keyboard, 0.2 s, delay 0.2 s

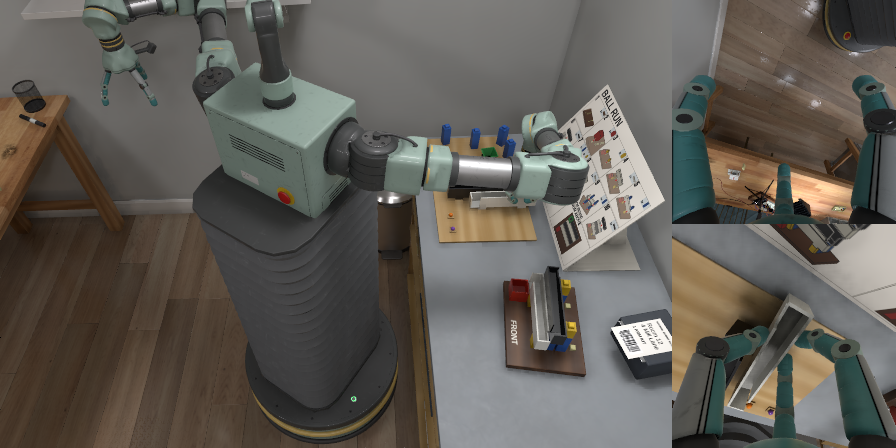R 432 1115 1004, 0 100 0, -2 0 -100, 27, tips 0 -26 148, 16 11 146, -16 11 147. L -641 891 1269, 0 100 0, 81 0 -58, 142, tips 0 82 147, 71 -41 147, -71 -41 147. Base. Camera 1170, -5 77 64, 100 7 0

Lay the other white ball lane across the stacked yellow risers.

R> r26 s4 x15
